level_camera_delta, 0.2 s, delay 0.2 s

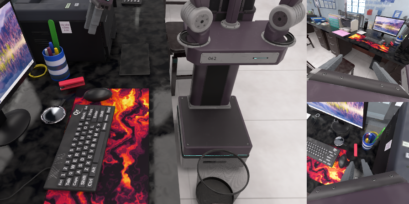R -231 472 860, -38 91 -18, -52 -5 85, 27. L 543 431 653, -76 46 -45, -46 11 88, 110. Camera 1458, 0 70 71, 100 0 0

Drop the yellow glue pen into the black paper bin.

R448499509493532506495 L500500500
